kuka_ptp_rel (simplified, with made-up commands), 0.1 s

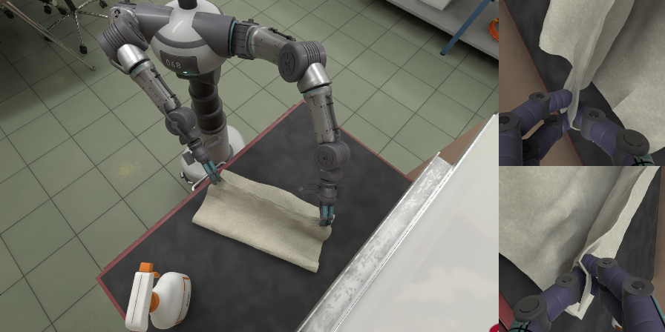R joints 123 -24 41 69 -76 -9 54, 417 186 967, 52 58 -63, 42 47 78, 0, tips 0 0 97, 8 4 98, -8 4 98. L joints 131 40 -11 61 16 -22 -46, 464 477 967, 68 14 -72, -70 -14 -70, 0, tips 0 -2 96, 8 -11 95, -8 -5 98. Torso joints 295. Camera 653 327 1609, -41 -9 -91, -22 98 1

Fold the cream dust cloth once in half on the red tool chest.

R: PTP_REL {A1 0.00, A2 0.22, A3 1.17, A4 0.77, A5 -0.41, A6 -1.64, A7 -0.14}
L: PTP_REL {A1 0.49, A2 0.60, A3 -0.22, A4 0.28, A5 -0.34, A6 -0.84, A7 -0.62}
L: GRIP(0.2)
SET_torso({t1 -2.0})
